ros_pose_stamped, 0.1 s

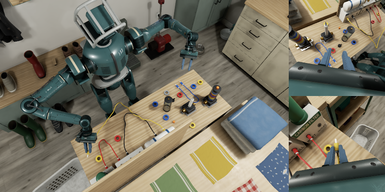R 429 -410 97, 52 -39 -76, -61 -79 0, 14. L 366 415 265, 44 -47 -77, -72 -69 1, 35. Base. Camera 862 -261 1264, -42 27 -87, 57 82 -1
right_pose: {position: {x: 0.4286, y: -0.4096, z: 0.0965}, orientation: {x: 0.888, y: -0.303, z: 0.328, w: 0.109}}
right_gripper: {position: 0.0135}
left_pose: {position: {x: 0.3659, y: 0.4146, z: 0.2649}, orientation: {x: 0.865, y: -0.367, z: 0.313, w: 0.136}}
left_gripper: {position: 0.0349}
base: {forward: 0.0000, left: 0.0000, turn_left: 0.000}

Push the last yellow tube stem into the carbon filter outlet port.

right_pose: {position: {x: 0.4478, y: -0.4227, z: 0.0999}, orientation: {x: 0.908, y: -0.233, z: 0.338, w: 0.084}}
right_gripper: {position: 0.0004}
left_pose: {position: {x: 0.3657, y: 0.4147, z: 0.2646}, orientation: {x: 0.865, y: -0.367, z: 0.313, w: 0.136}}
base: {forward: -0.0001, left: 0.0000, turn_left: 0.000}
